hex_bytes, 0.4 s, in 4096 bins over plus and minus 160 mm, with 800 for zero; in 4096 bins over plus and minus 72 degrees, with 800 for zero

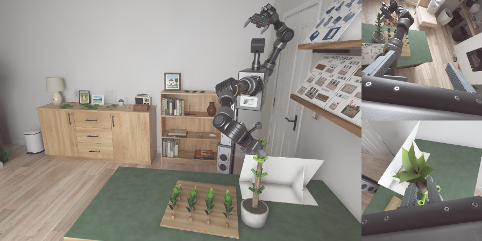R 381 448 963, 71 62 33, 42 -1 -91, 21. L 467 -146 1557, -60 59 -54, -79 -35 50, 110. Base. Camera 1627, 0 29 96, 100 -1 0

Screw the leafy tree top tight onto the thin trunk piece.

80D7EE80D4D4808A7CFFF800800800800800800000800800800
